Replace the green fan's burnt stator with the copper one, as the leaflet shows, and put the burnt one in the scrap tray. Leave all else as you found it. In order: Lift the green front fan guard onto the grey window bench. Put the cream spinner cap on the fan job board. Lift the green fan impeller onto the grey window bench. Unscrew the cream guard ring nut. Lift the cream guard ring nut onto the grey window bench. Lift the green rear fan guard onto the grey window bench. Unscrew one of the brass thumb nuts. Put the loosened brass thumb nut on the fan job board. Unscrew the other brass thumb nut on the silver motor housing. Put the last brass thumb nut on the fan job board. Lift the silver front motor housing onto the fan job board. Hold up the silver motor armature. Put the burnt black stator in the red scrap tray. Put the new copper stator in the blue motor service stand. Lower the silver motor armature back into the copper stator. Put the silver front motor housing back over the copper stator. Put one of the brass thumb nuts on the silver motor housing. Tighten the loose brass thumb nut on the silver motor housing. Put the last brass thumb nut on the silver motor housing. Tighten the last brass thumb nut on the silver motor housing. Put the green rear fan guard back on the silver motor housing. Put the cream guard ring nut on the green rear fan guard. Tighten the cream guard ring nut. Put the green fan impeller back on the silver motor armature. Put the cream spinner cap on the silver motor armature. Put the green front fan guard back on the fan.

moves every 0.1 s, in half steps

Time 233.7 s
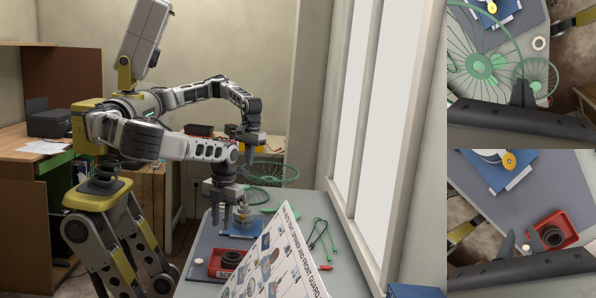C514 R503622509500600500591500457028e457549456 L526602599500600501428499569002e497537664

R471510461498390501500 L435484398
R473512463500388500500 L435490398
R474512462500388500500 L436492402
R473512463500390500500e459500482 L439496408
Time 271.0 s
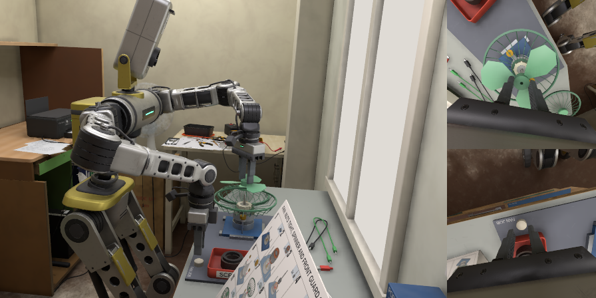C514 R489631490500600500511500599028e436552447 L522602548500600500445500584031e507539618

L500548503
L501528502
hold
hold
hold
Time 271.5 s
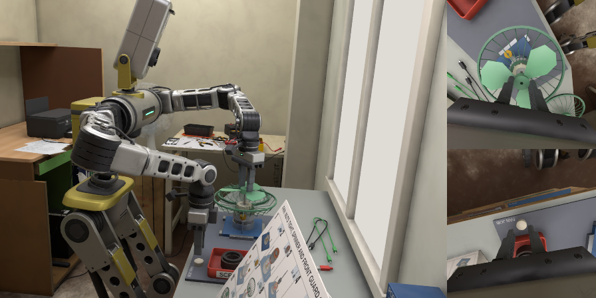C514 R489631490500600500511500599028e436552447 L522607548500600500445500584031e507542618

R500522500500500500524 L499508498
R500544500 L499518498
R502548499 L499524498
R500536500 L500524500
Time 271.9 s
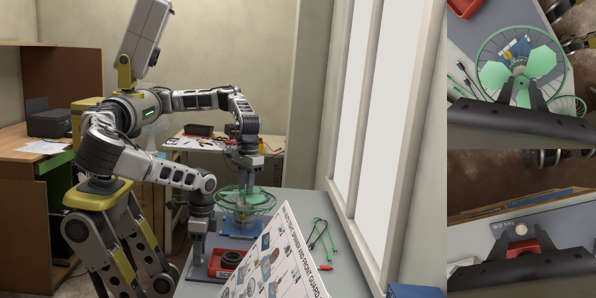C514 R489638490499600500511500599052e438554447 L522610548500600500445500584031e507544618

R500520500 L500524500
L500520500
L500512500
hold
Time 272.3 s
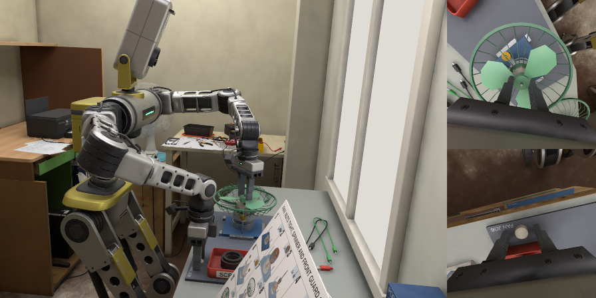C514 R489641490500600500511500599052e439555448 L522614548500600500445500584031e507546617

hold
hold
R500500500500500500460 L500500500500500500515
R500500500500500500460
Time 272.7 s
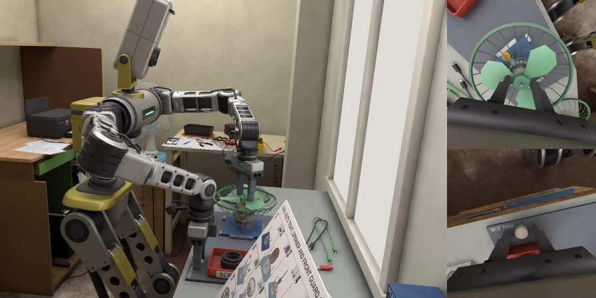C514 R489640490500600500511500599031e439555448 L522615548500600500445500584046e507546617

R500500500500500500460 L500498500
R500500500500500500490
R500500500500500500490
R500500500500500500490
L500490500
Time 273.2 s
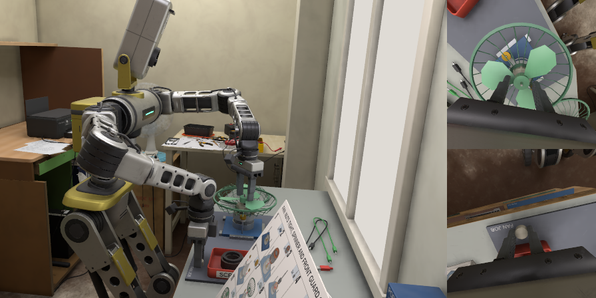C514 R489640490500600500511500599025e439555448 L522614548500600500445500584046e507546617

L500470500
R501486502 L499462511500502500500
R502464506 L500468528500508500500
R511442520 L503482554500514500500
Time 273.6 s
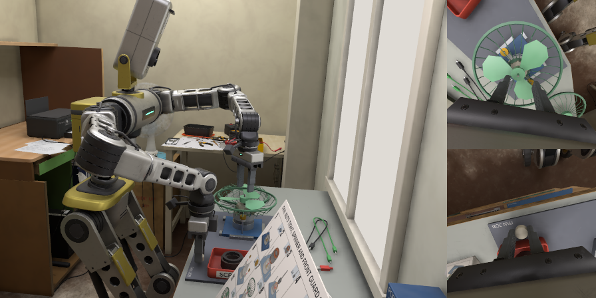C514 R489635490500600500511500599025e438554447 L522607552500600500448500586046e508543621

R523426541 L506494580500520500500e500484580
R535422562 L508506602500524500500
R542428577e572464532 L507512613500526500500
R547436583 L506518616501528502500
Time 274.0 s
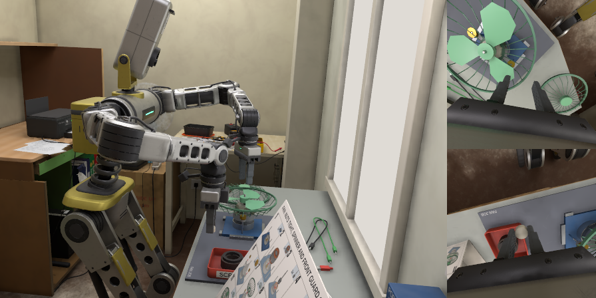C514 R497620504500600500511500599025e448548451 L523609574501600499465501594046e507541640

R549442586 L506522616501530502500
R551446592 L505526614501528502500
R551452595 L505528614500528500500
R551456595 L505530614500528500500
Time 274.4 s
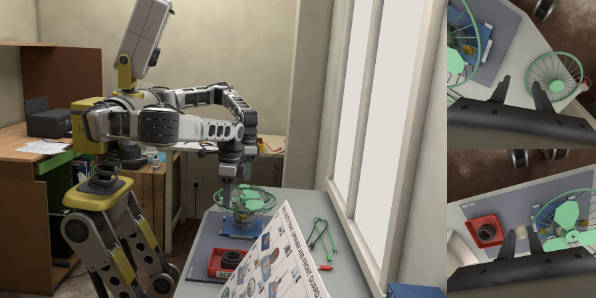C514 R508608524499600500511500599025e466542464 L525614599500600499486501599046e500545662

R554460595 L507532613503528500500e452512580
R551466592 L507534610503526500500e448508573
R548476585 L506534603500526500500
R537488568e537490565 L505534586500522500500
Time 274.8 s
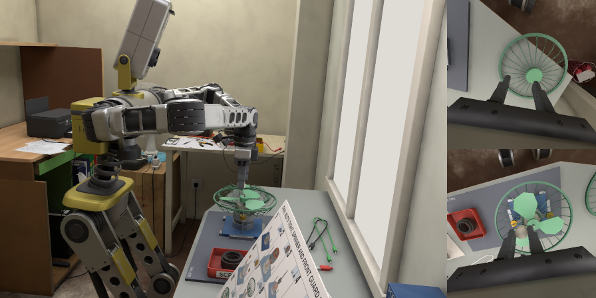C514 R519602543499600500511500599025e479539481 L526622621500600499505501600046e489548679

R525500547 L503534562501516502500
R515506524 L502524534502508499500
R508504509 L500512513
hold
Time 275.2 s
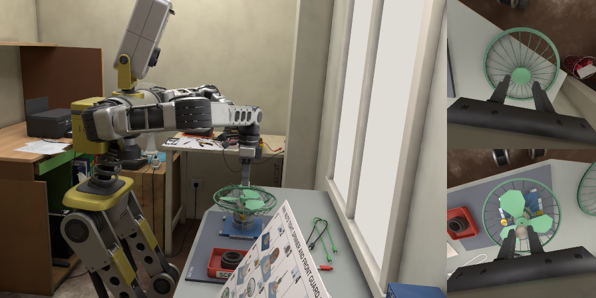C514 R522602548500600500511500599025e483539487 L526626628500600500510500599046e485550683

hold
hold
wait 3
R500522500 L500520500500500500516
R502542499 L500540500
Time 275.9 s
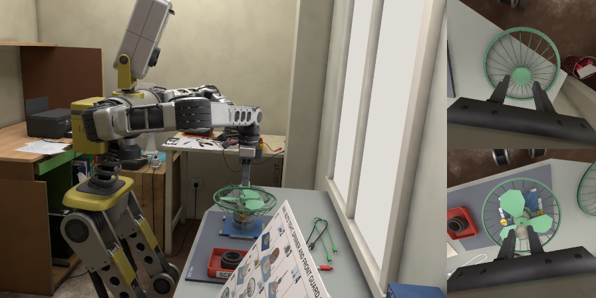C514 R522604548500600500511500599025e483539487 L526627628501600500510500599061e485550683

R500546500 L500544500
R500534500 L500534500
R500526500 L500518500
R500522500 L500506500
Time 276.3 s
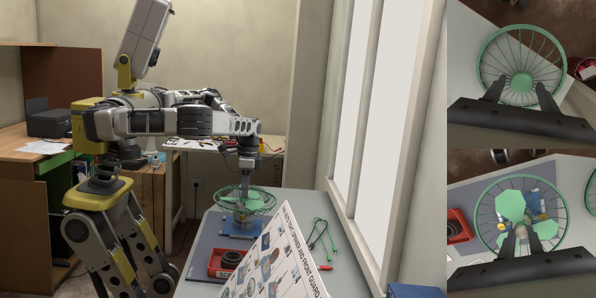C514 R522612548500600500511500599025e484543488 L526634628500600500510500599062e486553682

R500514500
hold
R500506500
R502504499
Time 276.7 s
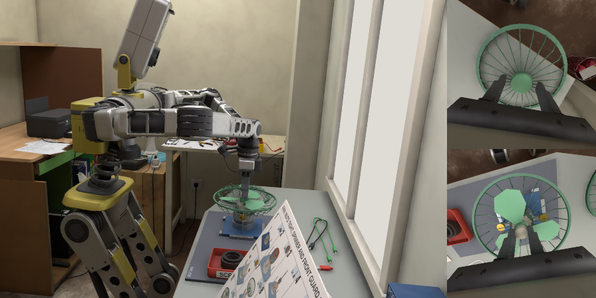C514 R522613548500600500511500599025e484544488 L526635628501600500510500599062e486553682

R500498500
R500494500
hold
R500494500
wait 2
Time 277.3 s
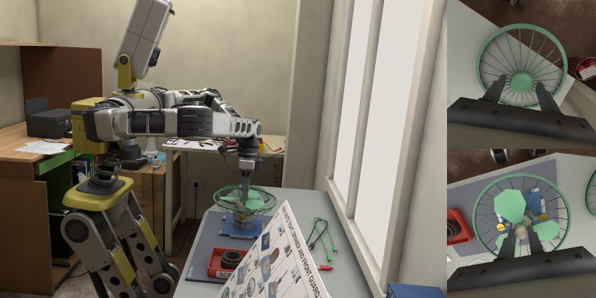C514 R522612548500600500511500599025e484544488 L526634628500600500510500599062e486553682

R500500500
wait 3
R500498500500500500540 L500500500500500500460
R500498500500500500540 L500500500500500500460
R500500500500500500540 L500500500500500500460
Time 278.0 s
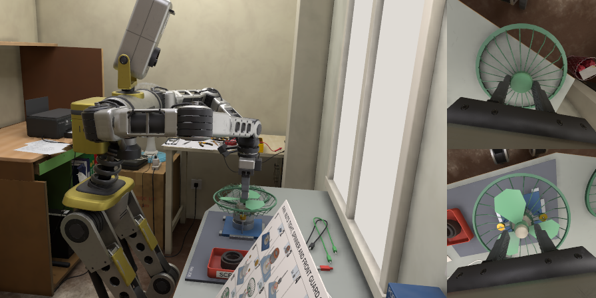C514 R522612548500600500511500599065e484544488 L526635628501600500510500599045e486553682

R500502500500500500515 L500500500500500500490
L500500500500500500490
L500500500500500500490
hold
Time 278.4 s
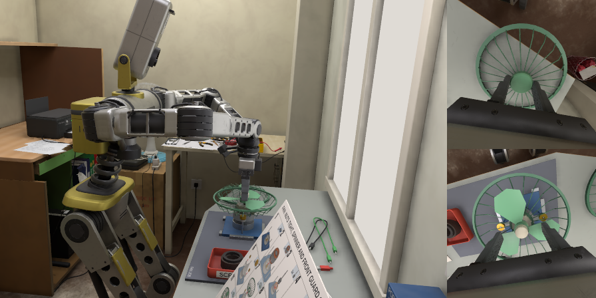C514 R522612548500600500511500599080e484544488 L526635628501600500510500599045e486553682

hold
R499492498 L500490500
R497472497 L500466497
R493456488 L500438490
R478458469 L499412473
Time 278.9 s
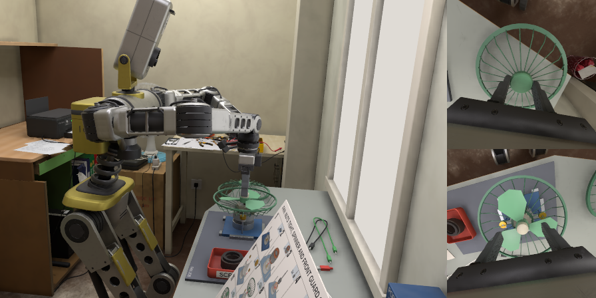C514 R521607547500600500511500599080e483541486 L526628627501600500510500599045e485551682

R463464445 L498402453
R450464425 L497404430
R438464411 L495416414e539458450
R433468405 L493430400e547458434
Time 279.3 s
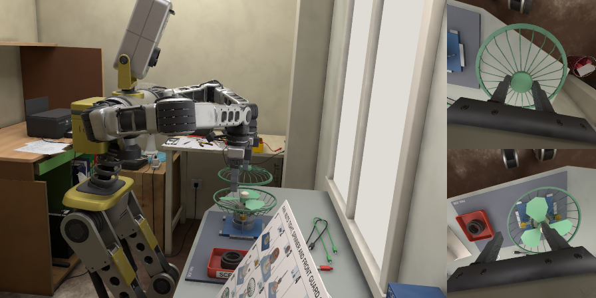C514 R511599532500600500511500599080e472538471 L526608613501600500510500599045e491543676

R432470403 L494442391e550464421
R432470403 L495452389e548472413
R433472405 L494460384e543476406
R434474406 L492468383e538482400
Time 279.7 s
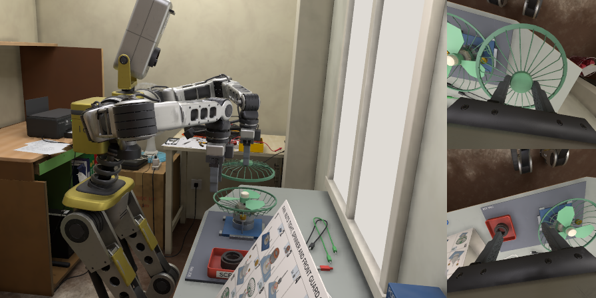C514 R496593511500600500511500599080e452538454 L524597589500600501510499599045e501537657

R442478416 L493474380e530480394
R453482432 L493482380
R468488454 L494488381
R487494477 L495496389
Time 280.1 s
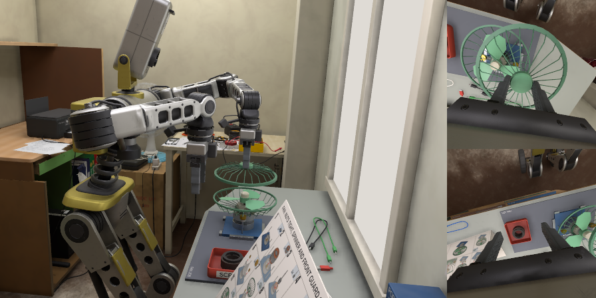C514 R486589497500600500511500599080e434541447 L522593564500600501510499599045e506534633

L496504406
L497512433
L500514462
L500508484
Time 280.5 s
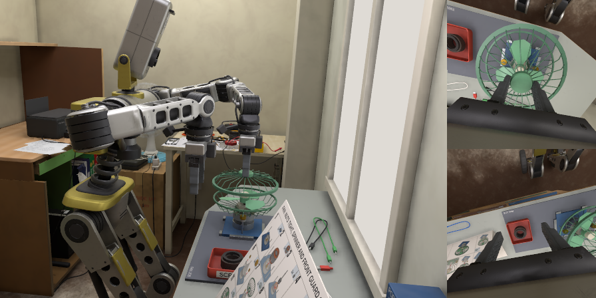C514 R486589496500600500511500599080e434542447 L521595548500600500510499599045e506536618

hold
hold
hold
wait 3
L500518500
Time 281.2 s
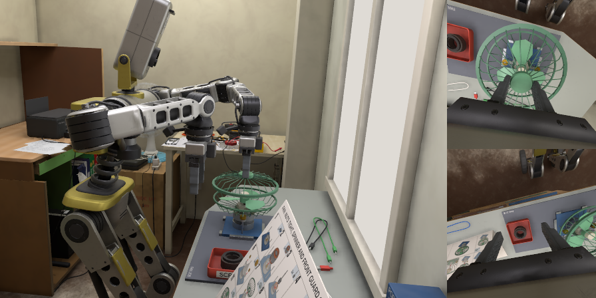C514 R486589496500600500511500599080e434542447 L521595548501600500510500599045e506536618

L500536500
L501540502
L501532502
L500526500
